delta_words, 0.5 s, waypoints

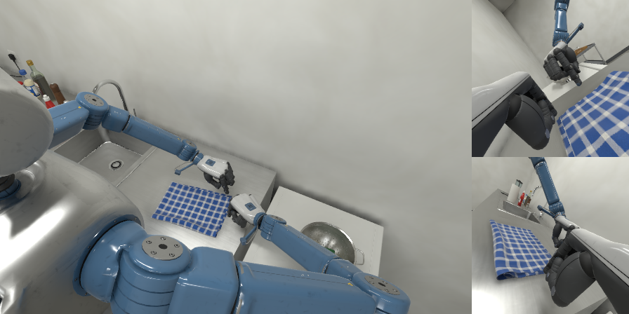R 11 1036 638, -34 90 28, -43 -42 80, 0, tips 30 62 114, 25 67 177, 9 62 106, -14 57 94, -31 55 85. L -12 1038 771, 44 87 -23, -78 50 38, 0, tips 30 -63 114, 24 -68 177, 9 -62 105, -15 -58 94, -31 -55 85. Camera 1149, 2 72 69, 100 -3 0

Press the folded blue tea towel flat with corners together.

R left 8 down 5 near 10 tipnear 8 cw 20 tipleft 1t500501500i499500500m500500501r500500500l500500500 L right 9 down 4 near 10 tipaway 0 open 1t501500500i500500500m500500500r500500500l500500500
